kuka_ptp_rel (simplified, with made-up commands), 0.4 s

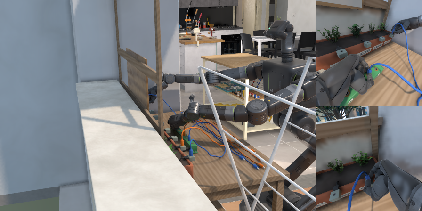R joints 77 43 -57 49 73 -44 49, 749 -393 102, 37 55 -75, 81 -58 -3, 2, tips 20 34 107, 18 58 107, 7 45 62, -10 43 56, -22 41 51. L joints 77 8 -69 47 99 -45 11, 643 -92 44, -28 -62 -73, -91 42 0, 0, tips 19 -38 105, 19 -62 108, 6 -45 62, -10 -42 56, -22 -42 51. Torso joints 219. Base. Camera 1185 1647 685, -23 -93 -27, -97 25 -4

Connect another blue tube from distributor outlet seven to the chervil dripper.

R: PTP_REL {A1 -0.80, A2 -0.68, A3 0.34, A4 -1.43, A5 0.48, A6 0.97, A7 -1.33}
R: GRIP(0.0)
L: PTP_REL {A1 -0.82, A2 -0.91, A3 0.64, A4 -2.09, A5 0.39, A6 -0.09, A7 -2.69}
L: GRIP(0.0)
